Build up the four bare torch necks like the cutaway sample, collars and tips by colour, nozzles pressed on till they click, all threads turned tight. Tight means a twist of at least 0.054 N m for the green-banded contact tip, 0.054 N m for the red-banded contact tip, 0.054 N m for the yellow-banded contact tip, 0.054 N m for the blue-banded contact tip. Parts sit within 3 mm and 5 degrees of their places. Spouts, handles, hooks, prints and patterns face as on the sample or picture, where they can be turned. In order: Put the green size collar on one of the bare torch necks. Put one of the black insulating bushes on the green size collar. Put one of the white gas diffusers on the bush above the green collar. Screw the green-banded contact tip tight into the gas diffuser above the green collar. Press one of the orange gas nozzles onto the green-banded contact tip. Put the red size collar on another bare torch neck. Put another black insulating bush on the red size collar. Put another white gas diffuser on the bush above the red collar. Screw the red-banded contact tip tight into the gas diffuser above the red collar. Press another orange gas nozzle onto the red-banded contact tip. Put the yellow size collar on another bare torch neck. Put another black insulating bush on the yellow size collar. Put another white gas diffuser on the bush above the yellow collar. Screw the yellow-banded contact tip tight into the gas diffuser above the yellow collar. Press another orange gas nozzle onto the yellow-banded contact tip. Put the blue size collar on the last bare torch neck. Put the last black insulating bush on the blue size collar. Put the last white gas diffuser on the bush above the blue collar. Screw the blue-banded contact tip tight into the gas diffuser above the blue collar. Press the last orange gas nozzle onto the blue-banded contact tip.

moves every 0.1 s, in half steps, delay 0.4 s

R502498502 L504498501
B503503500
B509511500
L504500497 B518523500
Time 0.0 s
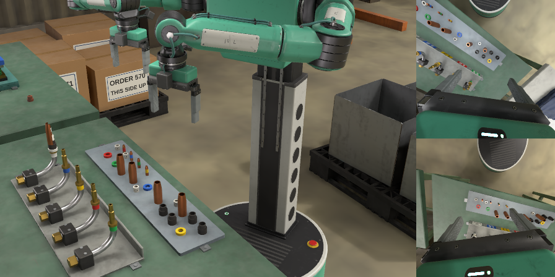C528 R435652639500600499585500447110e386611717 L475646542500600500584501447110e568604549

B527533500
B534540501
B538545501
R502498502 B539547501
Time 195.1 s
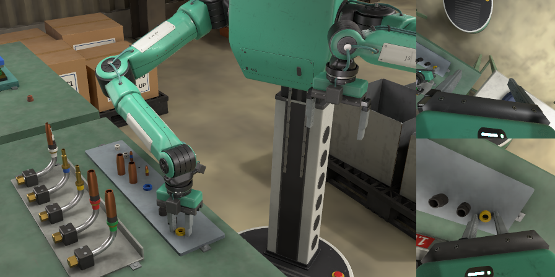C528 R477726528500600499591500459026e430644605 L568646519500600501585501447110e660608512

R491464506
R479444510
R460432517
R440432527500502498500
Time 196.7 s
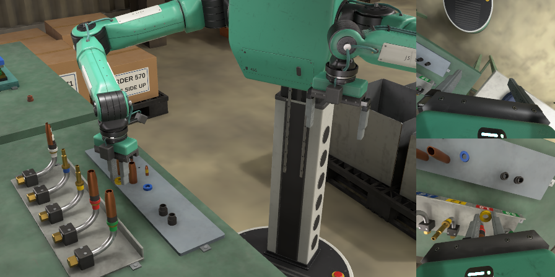C528 R434694545500600499584499445026e408626634 L568646519500600501585501447110e660608512

R445492524e495490519
R464506516e498496511
R481512509e500502500
R494512503
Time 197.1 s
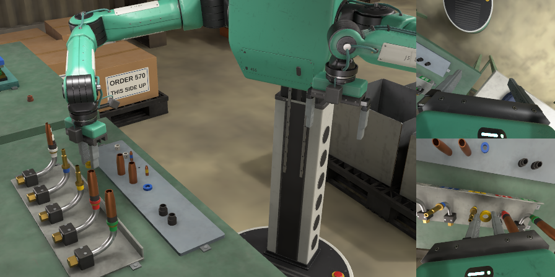C528 R414687552500600499579499438026e405621646 L568646519500600501585501447110e660608512

R500506502
hold
hold
hold
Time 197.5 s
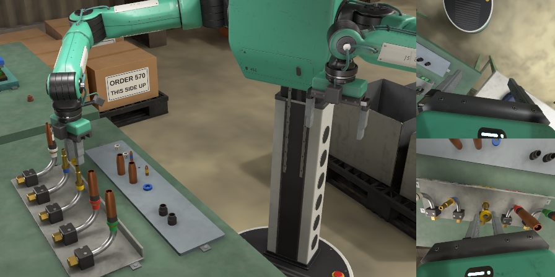C528 R405688556500600499578499437026e404620649 L568646519500600501585500447110e660608512

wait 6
R502498500
hold
hold
hold
hold
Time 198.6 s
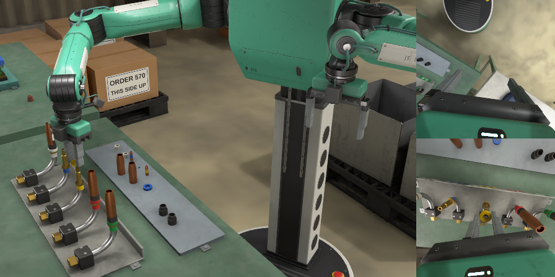C528 R405689556500600499578499438026e404621649 L568646519500600501585500447110e660608512

R503500504
R505504503
R503508504
R502508502
R500508502
R500510502
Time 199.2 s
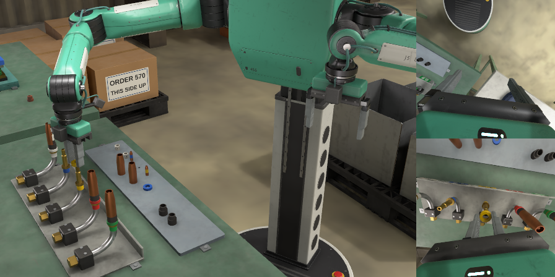C528 R406689556500600499578499438026e404621649 L568646519500600501585500447110e660608512

R500510502
R502508500
R502508500
R500510502
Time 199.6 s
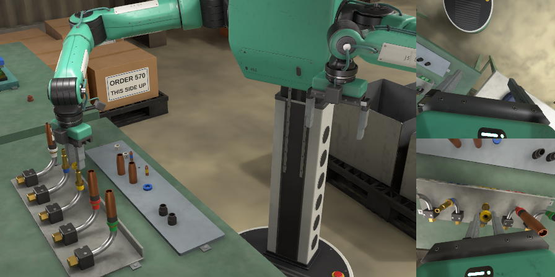C528 R406691556500600499578499438026e404622649 L568646519500600501585500447110e660608512

R501510504
R500508502
R502508502
R500510502
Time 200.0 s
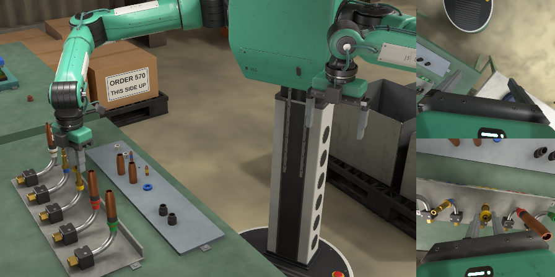C528 R406694556500600499578499438026e404623649 L568646519500600501585500447110e660608512

R500510502
R500508502
R500508502
R500510502
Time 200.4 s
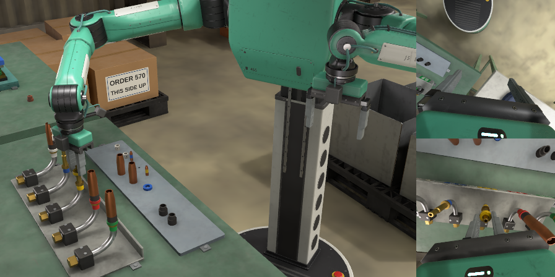C528 R406696556500600499578499438026e405623649 L568646519500600501585500447110e660608512

R500510502
R500510502
R500510502
R500510502
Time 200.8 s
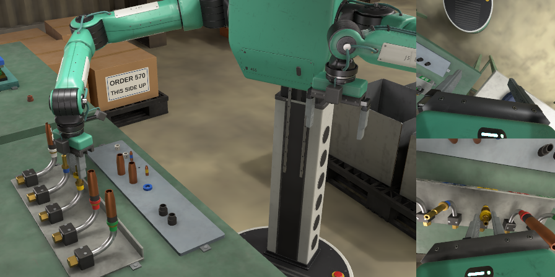C528 R406698556500600499578499438026e405624648 L568646519500600501585500447110e660608512

R500508502
R500508502
R500510502
R500508502
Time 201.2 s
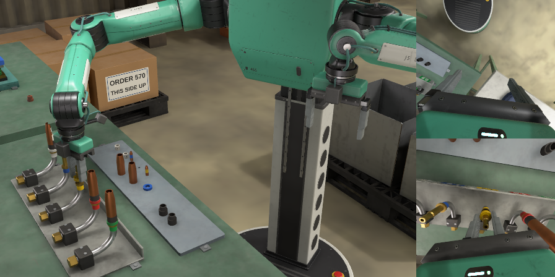C528 R406701556500600499578499438026e405626648 L568646519500600501585500447110e660608512

hold
hold
R500500502500502500510
hold
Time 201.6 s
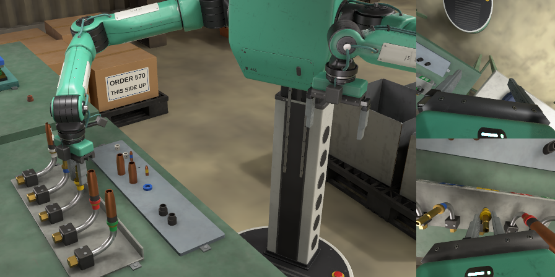C528 R406703556500600499578499438026e405627648 L568646519500600501585500447110e660608512

R500500502500500500500
hold
R502492502
R502482502
R502464502
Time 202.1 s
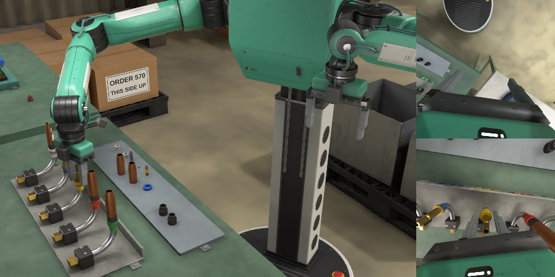C528 R406703556500600499578499437036e405627648 L568646519500600501585500447110e660608512

R502442502
R506428499
R516422497
R533436494500502500500
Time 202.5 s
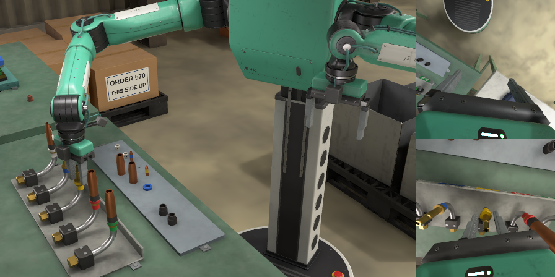C528 R406702556500600499578499437036e405626648 L568646519500600501585500447110e660608512

R557464488500504500500
R574498483502504500500
R586524479502506500500e510510456
R591540476500506500500
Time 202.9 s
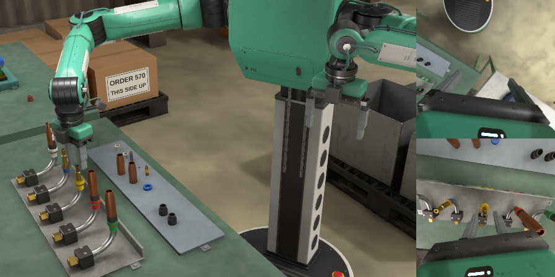C528 R407688555500600499578499437036e404621649 L568646519500600501585500447110e660608512

R594544477500506500500
R594544477500506500500
R594542477498506500500
R592544478498506500500
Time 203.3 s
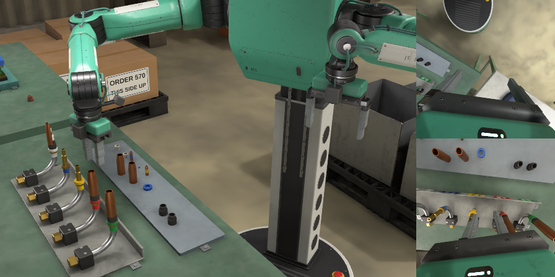C528 R422686552500600500575500434036e405621643 L568646519500600501585500447110e660608512

R592542478500506500500
R590542478500506500500
R584542479500506500500
R572544483
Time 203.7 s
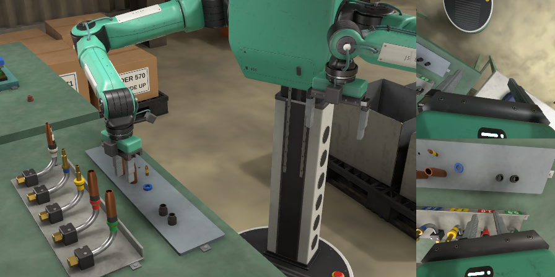C528 R442696546500600499572500431036e409627633 L568646519500600501585500447110e660608512

R557542488
R537536493
R522530498
R508522501498502500500
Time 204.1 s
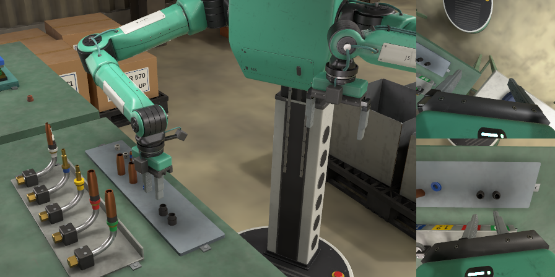C528 R461706541499600500569500428036e416634621 L568646519500600501585500447110e660608512

R502514502
R500506502
hold
hold
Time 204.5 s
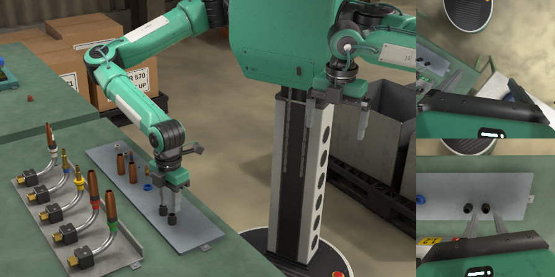C528 R470714538499600500569500427036e421639615 L568646519500600501585501447110e660608512

R498498502
hold
hold
hold
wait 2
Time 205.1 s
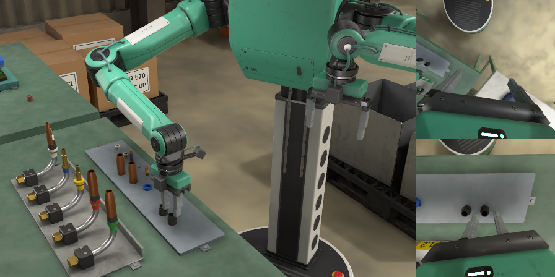C528 R471716538499600499568500427036e421640615 L568646519500600501585501447110e660608512

R498498502
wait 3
R499510506
R499522506500498498500
R499532506
R501536504
R501530504
R500518502
